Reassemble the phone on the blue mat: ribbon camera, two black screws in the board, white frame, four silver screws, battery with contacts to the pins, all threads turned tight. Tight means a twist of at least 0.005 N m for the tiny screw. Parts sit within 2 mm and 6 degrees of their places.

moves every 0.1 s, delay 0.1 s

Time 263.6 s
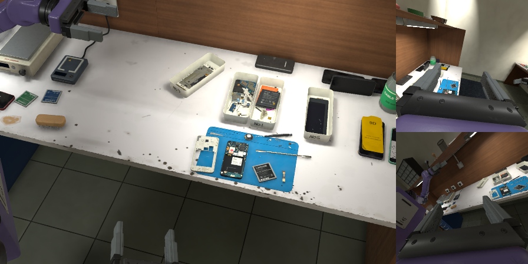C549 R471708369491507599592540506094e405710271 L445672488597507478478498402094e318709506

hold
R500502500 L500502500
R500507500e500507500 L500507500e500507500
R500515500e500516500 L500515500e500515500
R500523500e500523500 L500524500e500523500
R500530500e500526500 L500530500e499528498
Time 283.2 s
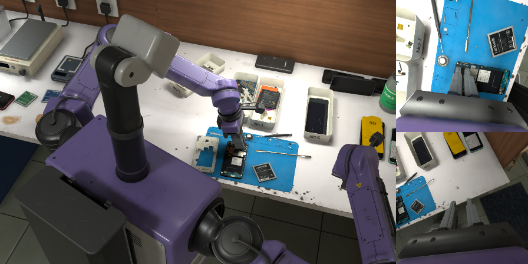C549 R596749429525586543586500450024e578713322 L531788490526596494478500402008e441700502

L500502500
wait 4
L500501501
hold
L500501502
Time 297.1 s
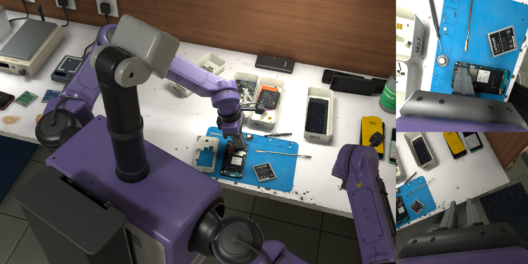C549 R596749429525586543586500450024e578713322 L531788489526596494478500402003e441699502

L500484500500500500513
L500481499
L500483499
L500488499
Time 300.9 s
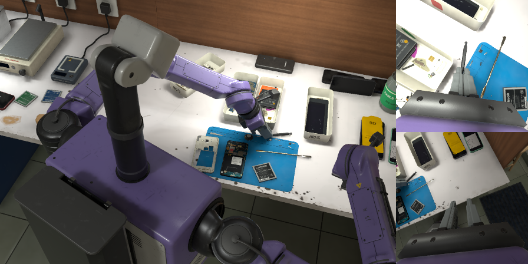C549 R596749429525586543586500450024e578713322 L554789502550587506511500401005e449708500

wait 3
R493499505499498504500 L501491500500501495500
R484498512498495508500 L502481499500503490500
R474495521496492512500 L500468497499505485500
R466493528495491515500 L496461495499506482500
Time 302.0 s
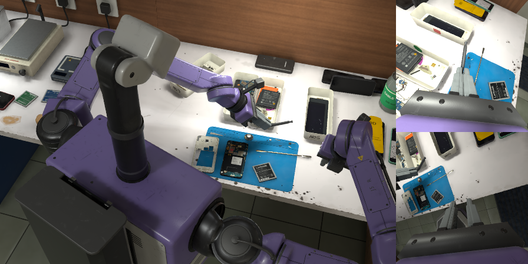C549 R581747441499592539591518461024e585706337 L550774498572569500503498400004e432705506

R448488542494487521500e510487558 L456473464498509475500
R448488541494487521500e507494558 L457474465499508475500
R449487540495488521500e503498557 L461477469499508476500
R451487539495488520500e499499556 L466480473499507478500
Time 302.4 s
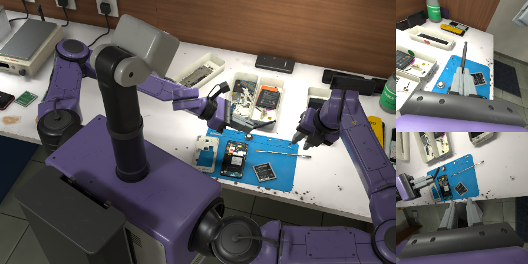C549 R563742456471591529589537473024e589701357 L535763485589545491492497400004e406717506

R456488535496489519500e495499553 L474485480499506481500
R463490531496490517500e493501547 L481489485499505484500
R472492523497491515500 L489494492500503490500
R479494515497493513500 L495497496500502495500
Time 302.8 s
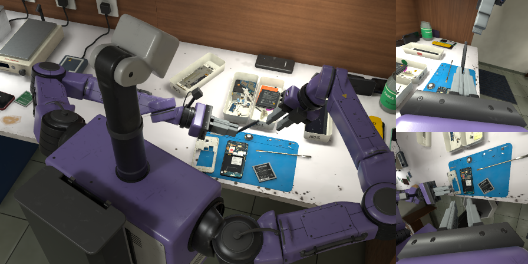C549 R547738469447583518581555482024e588700376 L525757477596522484484499401004e390730500

R488497508498495509500
hold
hold
hold
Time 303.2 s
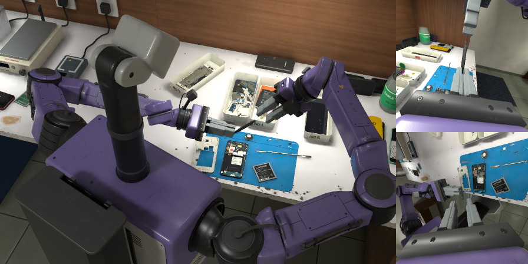C549 R541736473436576511575564486024e586702384 L523757476597518482482500402004e388732498

R495506500
R490513502
R483520503
R480524504
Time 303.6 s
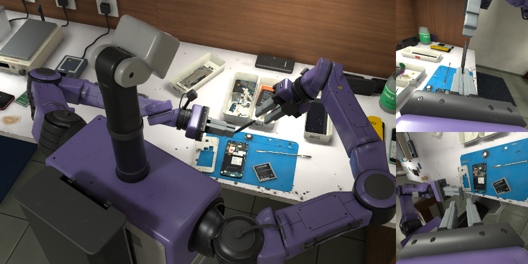C549 R540738473436576511575565486024e586702384 L523757476597518482482500402004e388732498

R478526504
R478526504 L500500500
R481523503
R485518502
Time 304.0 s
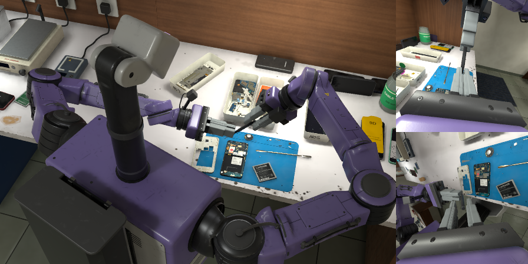C549 R532747475436576511575565486024e586706387 L523757476597518482482500402004e388732498

R492510501
R496504500
hold
R500500500
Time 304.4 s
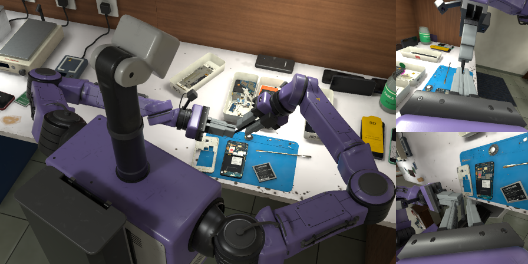C549 R528752475436576511575565486024e586708388 L523757476597518482482500402004e388732498

hold
R500500500500500500476
hold
hold
hold
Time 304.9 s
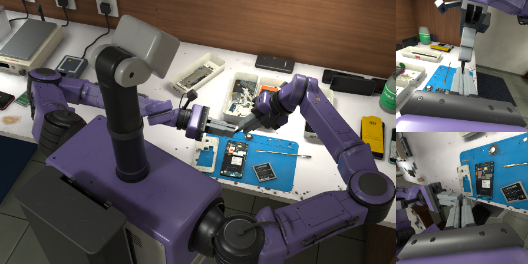C549 R528752475436576511575564486007e586708388 L523757476597518482482500402004e388732498

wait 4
L500500500500500500518
hold
hold
hold
